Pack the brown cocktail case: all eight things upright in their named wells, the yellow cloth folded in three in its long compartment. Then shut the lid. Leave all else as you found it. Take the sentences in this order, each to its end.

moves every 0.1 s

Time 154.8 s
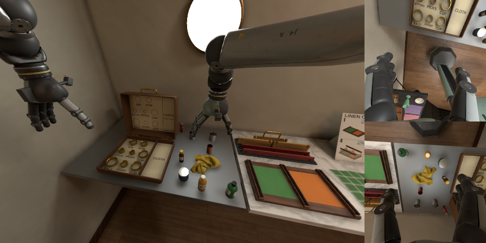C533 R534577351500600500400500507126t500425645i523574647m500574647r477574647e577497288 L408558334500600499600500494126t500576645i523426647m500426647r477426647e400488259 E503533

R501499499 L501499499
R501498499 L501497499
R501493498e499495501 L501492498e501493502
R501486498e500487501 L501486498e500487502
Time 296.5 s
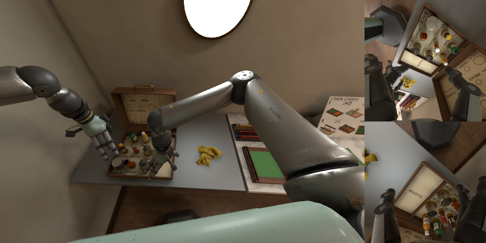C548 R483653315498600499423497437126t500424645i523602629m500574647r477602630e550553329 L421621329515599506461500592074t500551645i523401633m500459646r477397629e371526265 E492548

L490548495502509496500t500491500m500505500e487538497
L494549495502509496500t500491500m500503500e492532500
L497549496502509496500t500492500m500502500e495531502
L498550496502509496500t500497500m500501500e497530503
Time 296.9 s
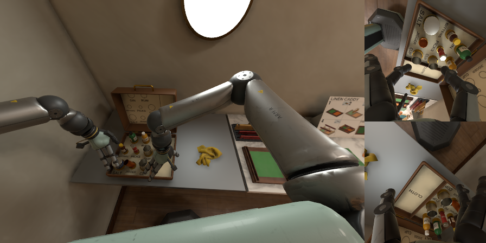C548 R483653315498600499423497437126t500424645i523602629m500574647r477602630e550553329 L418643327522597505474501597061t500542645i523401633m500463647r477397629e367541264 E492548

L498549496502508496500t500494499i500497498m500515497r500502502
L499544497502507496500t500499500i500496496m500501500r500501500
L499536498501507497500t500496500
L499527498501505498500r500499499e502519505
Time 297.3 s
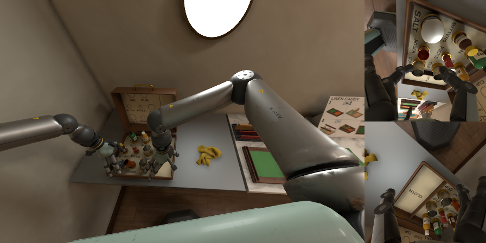C548 R483653315498600499423497437126t500424645i523602629m500574647r477602630e550553329 L417661326528596504485501599055t500539645i523398630m500466646r477401632e367550267 E492548

L500518498501503499500r500498498e500517502
L501509498e500509502
Lm500499500r500496496e501502503
L501498499r500496496
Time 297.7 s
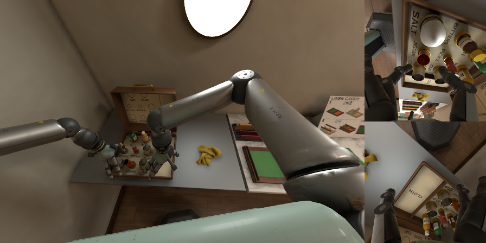C548 R483652315498600499423497437126t500424645i523602629m500574647r477602630e550553329 L417664326529596504487500599055t500538645i523398629m500465647r477401632e367554267 E492548

Lr500497498
L501501498t500498500m500502500r500497497
L503508498t500499500
L505515497t500490498i500502502m500515497r500501500
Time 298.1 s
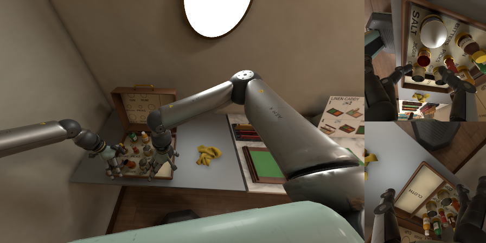C548 R483653315498600499423497437126t500424645i523602629m500574647r477602630e550553329 L418667325529596504487500599053t500537645i523398629m500466646r477399630e367555267 E492548

L506519497500499499500t500498500i500500501m500501500r500499499
L506519497t500495499m500506499
L506518498t500501500m500495501
L506513499m500497501
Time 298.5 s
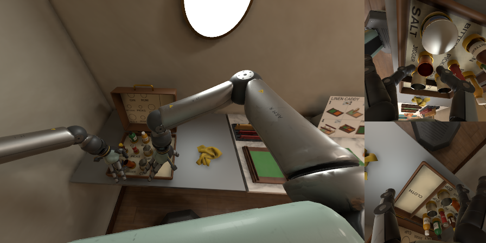C548 R483653315498600499423497437126t500424645i523602629m500574647r477602630e550553329 L420675325530595504486501599043t500533644i523398629m500471646r477398629e368559270 E492548

L504506500t500501501
L502501499
hold
hold
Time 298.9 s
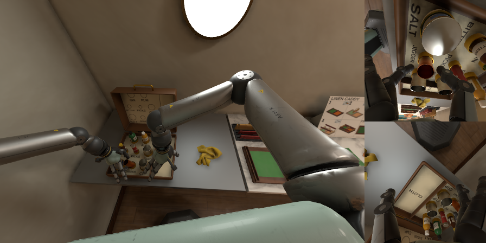C548 R483653315498600499423497437126t500424645i523602629m500574647r477602630e550553329 L420677325530595504486500599048t500534645i523398629m500468647r477398629e369561270 E492548

Lt500498500m500502500
Lt500495500m500505500
Lt500495500m500505500
Lt500494500m500505500
Lt500494500m500505500
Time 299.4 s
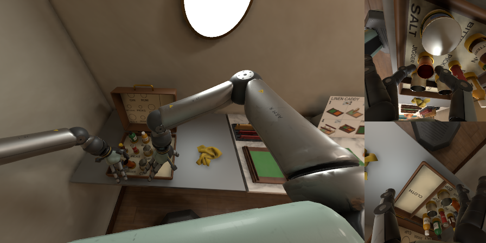C548 R483653315498600498423497437126t500424645i523602629m500574647r477602630e550553329 L420677325530595504486500599038t500529645i523398629m500473647r477398629e369560270 E492548

Lt500494500m500505500
Lt500494500m500505500
Lt500499500m500501500
Lt500495498i500501501m500508497r500502502
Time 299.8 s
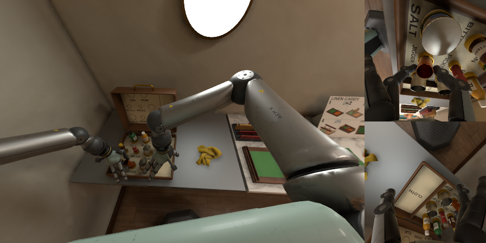C548 R483653315498600499423497437126t500424645i523602629m500574647r477602630e550553329 L420676325530595504486500599031t500525646i523398629m500476647r477398629e369560270 E492548

Lt500492497i500505504m500514495r500505504
Lt500489496i500506505m500517494r500506505
Li500506505r500506505
Lt500489497i500506505m500517495r500506505
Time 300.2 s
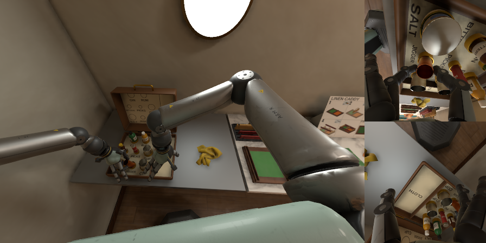C548 R483653315498600498423497437126t500424645i523602629m500574647r477602630e550553329 L420677325530595504486500599029t500524645i523403634m500477646r477403634e369560270 E492548

Li500506505r500507505
Li500507505r500507505
Lr500507504
Lr500507504
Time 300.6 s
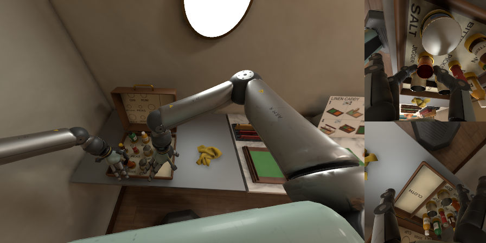C548 R483653315498600499423497437126t500424645i523602629m500574647r477602630e550553329 L420677325530595504486500599029t500524645i523410639m500477646r477411639e369560270 E492548

L502499500500500502500i500503502r500507504
L503498500500500505500r500507504
L505498500499500509500
L507498500498500512500
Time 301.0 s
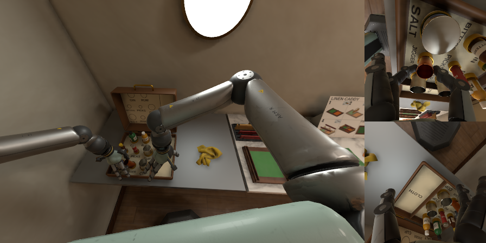C548 R483653315498600499423498437126t500424645i523602629m500574647r477602630e550553329 L421676325523597503486500599029t500524645i523413641m500477646r477419644e371560273 E492548

L508499500498500513500
L508500500498500514500
L507501500498500513500e523497529
L506501500499500511500
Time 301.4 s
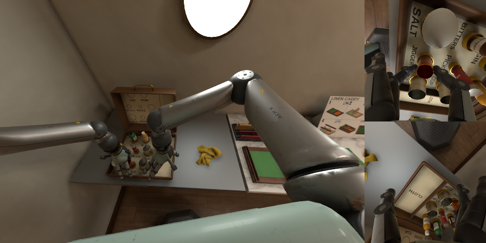C548 R483653315498600498423497437126t500424645i523602629m500574647r477602630e550553329 L423677325506600501486500599029t500524645i523413641m500477646r477420645e378559284 E492548

L505500500499500508500
L503500499499500506500
L502500499
hold
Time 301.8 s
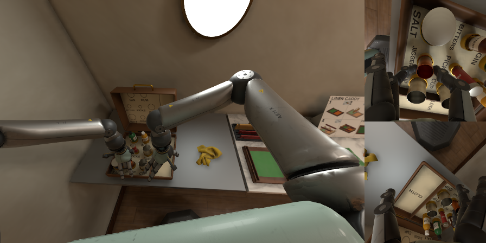C548 R483652315498600499423497437126t500424645i523602629m500574647r477602630e550553329 L424677325495600500486500599029t500524645i523413641m500477646r477420645e383558289 E492548

hold
R502499499500499500500r500501499 L501500499t500490497m500516495r500501500
R507500500499493499500t500504500m500497500 Lt500495499m500508498
R514500502499485498500t500507500m500493500 Lt500501500m500500501r500499500
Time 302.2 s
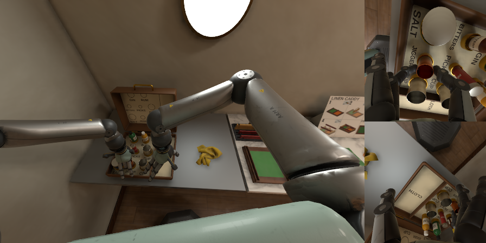C548 R484652315499600498426498433126t500425645i523602629m500573647r477601630e550552329 L424677326495600499486500599029t500524645i523413641m500477646r477421645e383558289 E492548

R520501504498478497500t500510500m500490500 Lm500499500r500499500
R524501504498474496500t500511499m500490499
R525501504498472496500t500509499m500490499 Lt500501500m500499500
R526502504499472496500t500508500m500490500e505487500 L501497499m500499500
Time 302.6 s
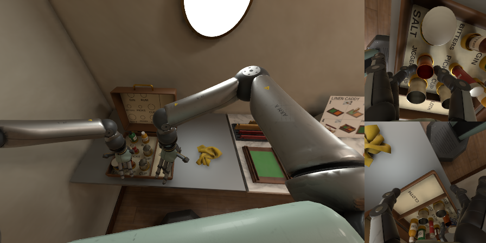C548 R493653317505600495454498411104t500437645i523602629m500560647r477601631e554549329 L424677325495600499486500599032t500526645i523413641m500476647r477420645e383558289 E492548

R526502504499472495500t500506500m500490500e503488500 L501487499t500506500i500498499m500495500r500497499
R525502504500471495500t500506500m500489500e500491499 L502474499i500492494r500488493
R525502503500471495500t500507500m500489500e501491499 L506461499t500504500i500493495r500488493
R526501503501472495500t500508500m500489500 L513454500500501499500i500489491r500485489
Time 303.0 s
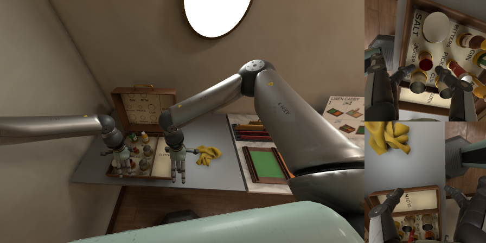C548 R504655319514599498496499400085t500444645i523602629m500547647r477601631e555545329 L425667325495600500486500599042t500531645i523410639m500471647r477411640e382553288 E492548

R526501503502472495500t500508500m500489500 L526460501500502497500i500489491r500489491
R526501504502472496500t500509500m500488500 L539471502501502495500r500493494
R526501504502472496500t500509500m500488500 L549484502501502493500r500494495
R526502504503472495500t500509500m500488500 L552493503500503492500i500494495r500494495
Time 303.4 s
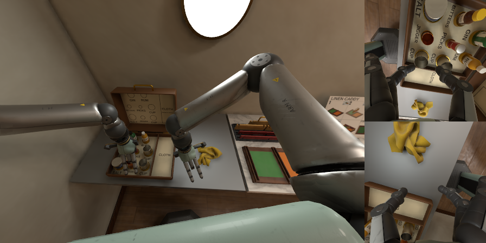C548 R515655321519598508537500407062t500453645i523602629m500534647r477601631e557541329 L440655327502600501489499599042t500531645i523403634m500471647r477403634e384548290 E492548

R526502503503472496500t500509500m500489500 L553498503500503492500r500493494e521504519
R525501503503472496500t500509500m500495500 L553499503501503492500r500496496e523505519
R526502502504472497500t500510500m500496500 L553498502501503492500e524505518
R526504502505472497500t500511500 L552498502500503492500e524507517
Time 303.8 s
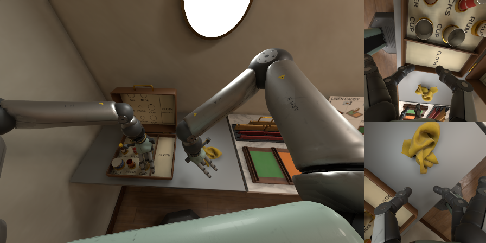C548 R525657323518596520572501431044t500463645i523602629m500524647r477601631e561538328 L463655328514599501493500600042t500531645i523398630m500471647r477398630e394550298 E492548

R526508503505472498500t500512500e528511500 L552500502500503492500
R526511504505472498500t500504499i500500501m500494498r500501499e543524500 L552503503501503492500
R527516504505472499500t500513496i500496504m500480493r500499501e559537496 L552507503501503492500
R526521503505472499500t500503499i500499500m500501500r500502498e570545486 L552511503501503492500
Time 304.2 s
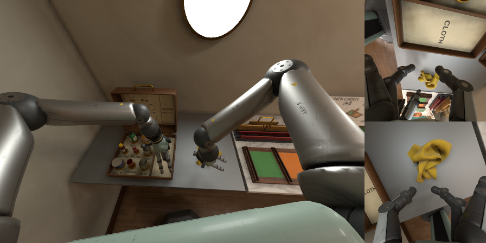C548 R536662325510594533594502467026t500473644i523602629m500517645r477600631e579547328 L486656330525597501498500600042t500531645i523398629m500471647r477398629e405555305 E492548

R525525502505474500500t500505499m500498500r500502498e576544475 L550516502500503492500
R522524502504477500500t500499501i500503497m500511503e570532469 L549519503500503492500
R517520502504483500500t500499501i500502498r500503497e555523469 L546522502500503493500
R510514501503489500500e540519474 L542525502501502493500
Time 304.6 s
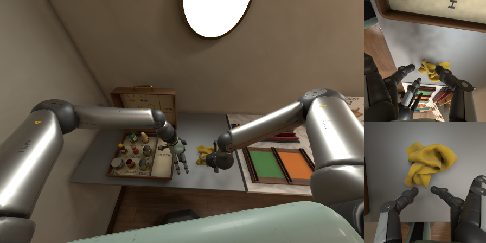C548 R544671326499592539600502498025t500476644i523599632m500519646r477600631e605562316 L504663331534594499502501600042t500531645i523398629m500471647r477398629e417564309 E492548

R504507500502494500500e524513483 L536526502501502494500
Re509504494 L530523502500502495500
Ri500503498 L522517501500501496500
L515511500501501497500
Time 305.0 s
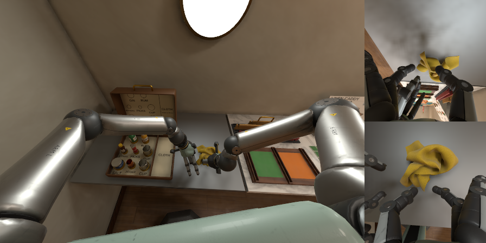C548 R545674326496591541600502505030t500475645i523598633m500523646r477600631e611565312 L521674332542591497505501600042t500531645i523398629m500471647r477398629e428574310 E492548

R499499499i500504496 L507505499
Ri500503497 L502501499
hold
hold
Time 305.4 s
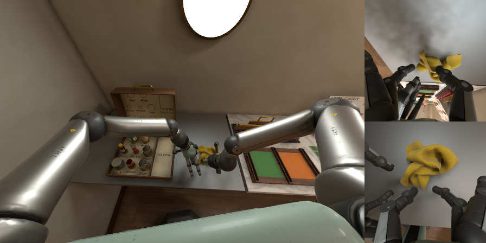C548 R546674326496591541600502505030t500475645i523602629m500523646r477600631e611565312 L523676332543590498506500600042t500531645i523398629m500471647r477398629e429575310 E492548

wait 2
R498499499 L498500498
hold
L498499499
hold
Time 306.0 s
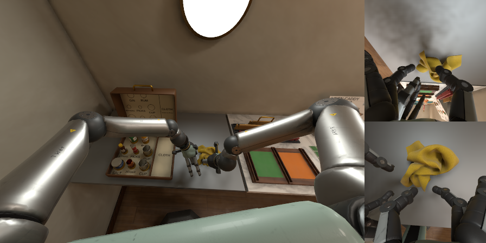C548 R545674327496591541600502505030t500475645i523602629m500523646r477600631e611565312 L523676332543590498506500600042t500531645i523398629m500471647r477398629e429575310 E492548

L499499499
hold
R498503498500496500500m500499500r500502498 L502503497501503499500t500496500m500504500
R496511499499489500500t500505499i500499501m500493498r500501499e514510488 L507510494504508499500t500494500m500505500
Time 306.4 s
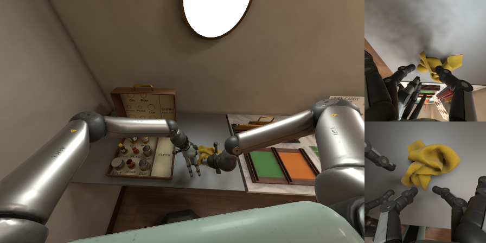C548 R545675326494591540599502510029t500475645i523602629m500522646r477600632e612565312 L524677332544590497509499600039t500530645i523398629m500472647r477398629e429576310 E492548

R496518499499486500500t500501500i500501500m500499500r500502498e518517483 L510517493505510499500m500505500
R498522499500487501500t500503499i500500501m500495499e514520482 L510522493505509499500t500496499m500506499r500500501
R498523499501491501500t500499500i500500499m500503501r500504496e508518488 L506523495503507500500t500487496i500503502m500519494r500503503
R498521500t500499501e501514495 L502521497t500497499i500500499m500504499r500500501
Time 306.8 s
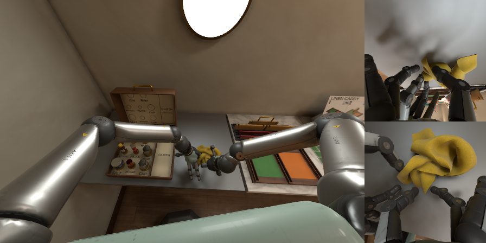C548 R543685327487591538597503525024t500477644i523601630m500520646r477600632e617573306 L527687329544590497521493598018t500521644i523399631m500485644r477399630e434580310 E492548

R498514500t500499501i500501499e498509499 L499514499501501499500t500501501i500499499m500496502
R499506499500499500500 L498506499m500491503r500499499
Lr500499499
Lm500496501
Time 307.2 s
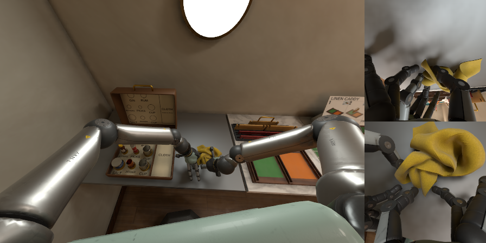C548 R544688327487592538596503526027t500476645i523603629m500522646r477600632e617575305 L527689330544590497521493597026t500524645i523397629m500480646r477399631e436583309 E492548

Lm500496501
Lm500495501
Rt500502500m500499500r500503497 Lt500498500m500499501
Rt500505500m500496500 Lt500495500m500503501
Rt500505500 Lt500495500
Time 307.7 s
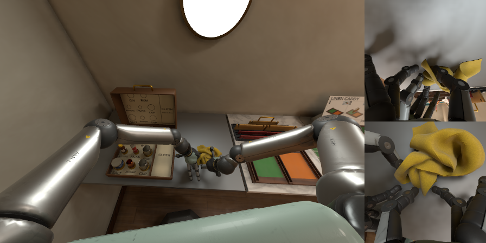C548 R544688327487592538596503526025t500478645i523603629m500521646r477599632e617575305 L527689329544590497521493597025t500522645i523397629m500480646r477399631e436583309 E492548

R499499499t500505500m500496500 Lt500495500m500504501
Rt500505500m500496500 Lt500495500m500505500
Rt500505500m500496500 Lt500495500m500505500
Rt500505500m500496500 Lt500495500m500505500
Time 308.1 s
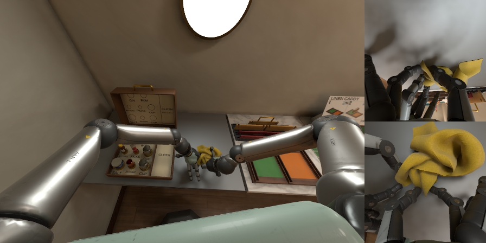C548 R543688327487592538596503526014t500484645i523603629m500516646r477599632e617575305 L527689329544590497521493597014t500517645i523397629m500485646r477399631e436583309 E492548

Rt500505500m500496500 Lt500495500m500505500
Rt500505500m500496500 Lt500495500m500505500
Rt500505500m500496500 Lt500495500m500505500
Rt500505500m500496500 Lt500495500m500505500
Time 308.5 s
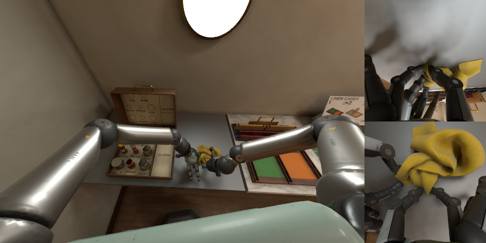C548 R543688327487592538596503526004t500489645i523603629m500511646r477599632e617575305 L527689329544590497521493597003t500511645i523397629m500490646r477399631e436583309 E492548

Rt500505500m500496500 Lt500495500m500505500
Rt500505500m500496500 Lt500494500m500505500
Rt500505500m500495500 Lm500506500
Rt500506500m500494500 Lt500492497i500501501m500510496r500499499
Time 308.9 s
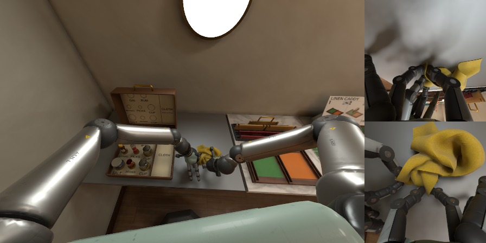C548 R543688327487592538596503526000t500492646i523603629m500510647r477599632e617575305 L527689330544590497521493597000t500510646i523397629m500492648r477399631e435582309 E492548

Rt500503499m500497499 Lt500480489i500504504m500528484r500501501
Rt500515492i500497502m500479489r500502498 Lt500469480i500506505m500542469r500504504
Rt500527484i500494505m500463476r500499501 Lt500466477i500506505m500546463r500507506
Rt500534476i500494505m500453463r500496503 Li500506505m500545464r500508506
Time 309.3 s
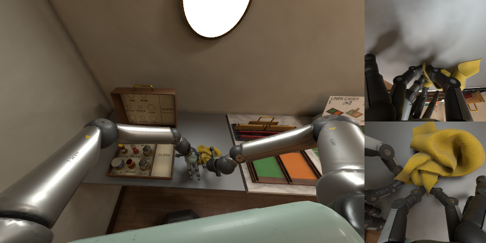C548 R544688327487592538596503526000t500493646i523599632m500510647r477597634e617575305 L527689330544590497521493598000t500508645i523402633m500492647r477404635e436582309 E492548

Rt500534477i500494505r500495504 Lt500467478i500506505
Ri500494505m500453464r500494504 Lt500468479i500506505r500506504
Ri500493505r500494504 L499499499500500500500t500469480i500507505r500506504
Ri500493504r500495503 Li500507505r500506504
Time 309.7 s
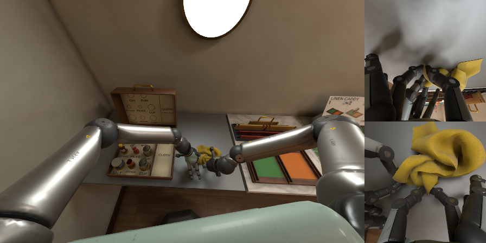C548 R544688327487591538596503526000t500493646i523591638m500509647r477590639e617575306 L527689330543590496521494598000t500505644i523406636m500492647r477412640e436582309 E492548

Ri500493504r500494504 Lr500505503
Ri500493504r500494504 Lt500472481i500506504
Ri500493504r500495503
Rt500533478i500493504m500454465r500498501 Lr500502501
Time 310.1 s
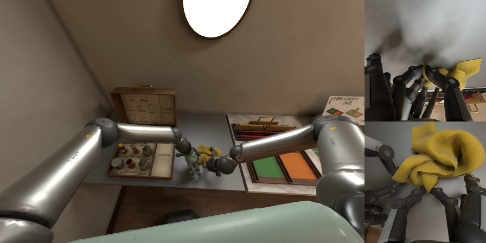C548 R544688327487592538596503526000t500493646i523583643m500509647r477586642e617575305 L527689330543590496521494598000t500504644i523407637m500492647r477416642e436582309 E492548

Rt500528483i500493503m500460474r500498501 Li500506504
Rm500460473r500497501 Lr500502501
Rt500523487i500495502m500467481r500496502
Rt500519491m500473487r500495502 Lm500546464r500502501
Rt500522489i500499501m500469483r500495502
Rt500525486i500501500m500465479
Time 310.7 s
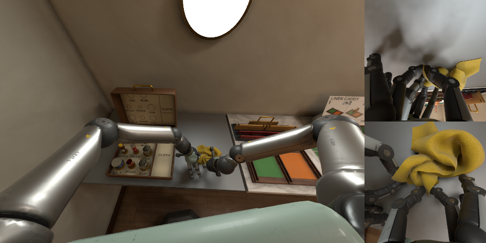C548 R544688327487592538596503526000t500493646i523576646m500510648r477583643e617575306 L527689330543590496521494598000t500504644i523408638m500492647r477418644e436582309 E492548

R499498499t500529482m500459472r500495502 L500498499r500501500
R502490499t500531479m500456468r500495502 L497490500
R505481499t500534477m500453464r500496502 L495482500r500501500
R505479499t500529482i500499500m500459472r500497502 L494479499t500474483i500503502m500544467r500503501
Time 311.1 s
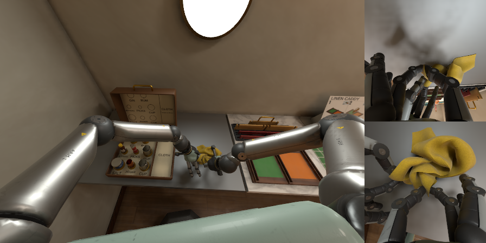C548 R545684326487592538596503526000t500493646i523577646m500510647r477578644e619572304 L526685330544590497521493598000t500504644i523412641m500492647r477419644e434580310 E492548

R504482499t500526485m500463477r500498501 L494481498t500479488i500503502m500537476r500505502
R502489499t500527484i500500499m500462476 L496489499t500484492i500504502m500530483r500506503
R500496499m500461475 Lt500487493i500501500m500526486r500504502
Rt500528483m500460474r500501500 Lr500501500
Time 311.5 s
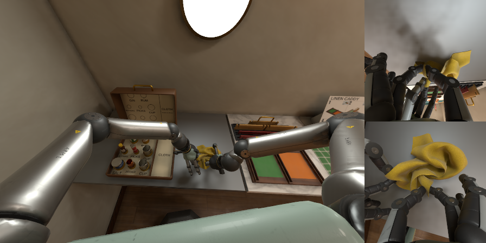C548 R546679327487591538596503526000t500493646i523576645m500510648r477576646e621570303 L525680330544590497521493598000t500505644i523416643m500492648r477425647e431577310 E492548

Ri500501500m500460473 L500499499i500501500r500499499
Rt500529482i500501500m500459472 Li500503502r500498499
Rm500458471 Li500504502r500498499
Rt500530481
Rm500457470 Li500501500
Rt500531480m500457469 Li500501500r500499500
Rm500456469 Li500502500
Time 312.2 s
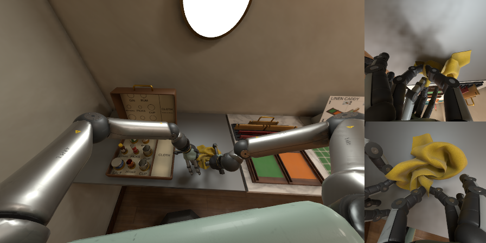C548 R546679326487592538596503526000t500493646i523577645m500510647r477578646e621570303 L525680330544590497521493598000t500505644i523420644m500492648r477423645e431577310 E492548

R499495498500501500500t500532479m500455467 L497495501i500503501
R499488498499504499500 L495488505500499500500
R498480497497506499500t500532478m500454466 L491480509
R497474496496508499500t500533477m500453464 L488474512499498501500
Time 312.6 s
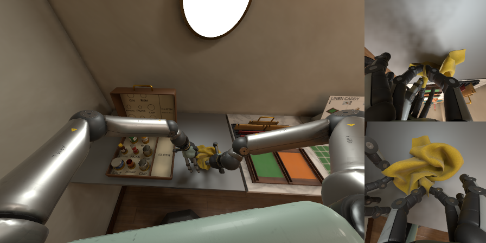C548 R546674326489592537598503521000t500493646i523577645m500510647r477577646e620568304 L523676333544590498520493598000t500505644i523423645m500492648r477422645e429574311 E492548

R497469495495510499500e485482516 L486468516499497501500
R496465495494512499500e480476520 L487464518499497501500
R492463495494514499500 L488463518499497502500
R489462495493515498500 L491462519498496502500
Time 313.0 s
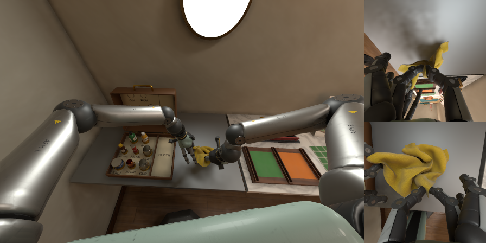C548 R544660324495595531600504504000t500493646i523577645m500510647r477577646e613559311 L518661341542591498515495599000t500505644i523423645m500492648r477422645e425564312 E492548

R484462495492516499500e467470524 L495462519498495502500
R479462496492517499500e461458522 L498461519498494502500
R474463496492517500500e458450518 L502462518498494503500
R470464497492517500500e463458513 L506464517497494503500
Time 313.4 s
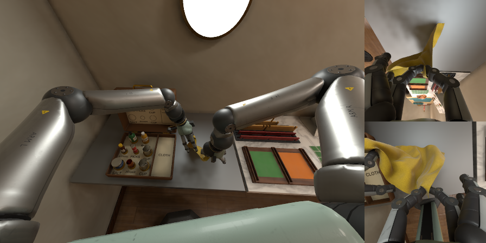C548 R538647323501598522598503482000t500494645i523577645m500510648r477577646e598542320 L516647348540592499508498600000t500505644i523423645m500492648r477422645e428554313 E492548

R469466497491517501500t500531479e467463506 L509467516497493502500
R468468497492517502500t500528481m500453463e470465502 L511468515497493502500
R467469497492517503500e477476501 L511468515498493503500
R466468497492517503500e480480500 L511468515498493503500
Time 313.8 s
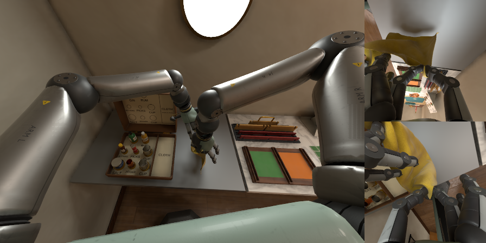C548 R523631321503600508589501454000t500499643i523577645m500510648r477577646e586528321 L521631357536593499497503600000t500505644i523423645m500492648r477422645e437546313 E492548

R466470497493515503500e478476498 L507471515497493502500
R464473498494513504500e478478497 L502472515497493502500
R461477497494511504500e478488500 L492475515498493502500
R459482496495507503500e475497504 L483480513498493501500
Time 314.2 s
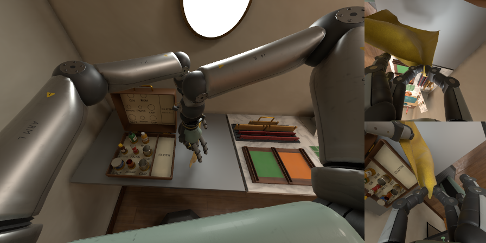C548 R508620321498600499578500437000t500499643i523577645m500510648r477577646e577520321 L522620364533594498486507599000t500505644i523423645m500492648r477422645e445539313 E492548

R458488496496503502500e471502506 L472486512499492501500
R459496496498498502500e468503505 L462493511499493501500
R463502494499494501500e468503504 L457499509500494500500t500483491m500531482
R468505494499492501500e469505503 L457502507501495499500t500481489m500535478
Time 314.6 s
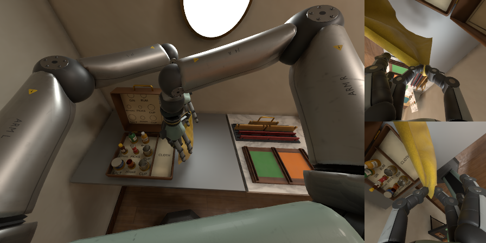C548 R492617320497600495578500438000t500499643i523577645m500511649r477577646e563520322 L508616368532595499476509597000t500504644i523423645m500491648r477422645e436537312 E492548

R471506493499491501500m500451461e472505502 L460503506501495500500t500478487m500539474
R476507493499492501500 L466502505501496500500t500476485m500543470
R481505493499493501500 L472502505501496500500t500473482m500546465
R484505493499494501500t500526482 L477502505501497500500t500472481m500547463
